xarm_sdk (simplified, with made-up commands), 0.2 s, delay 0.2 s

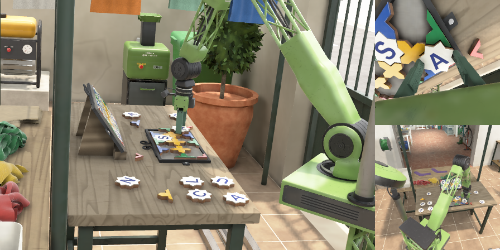R 716 -29 29, 0 0 -100, 38 -93 0, 68. Base. Camera -397 1800 699, 49 -82 -29, -84 -53 9
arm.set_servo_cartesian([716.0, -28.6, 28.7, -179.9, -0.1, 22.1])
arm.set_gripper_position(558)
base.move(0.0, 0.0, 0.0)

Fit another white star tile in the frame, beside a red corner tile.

arm.set_servo_cartesian([715.6, -28.4, 26.9, -180.0, -0.2, 22.1])
arm.set_gripper_position(453)
